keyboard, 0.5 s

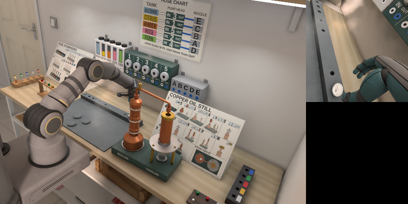R -65 720 1197, 0 100 -1, 2 1 100, 44, tips 13 11 105, 20 67 105, 5 68 105. Base. Camera 1590, 4 49 87, 100 -9 0

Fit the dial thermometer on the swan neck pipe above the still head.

> a1 f15 x1
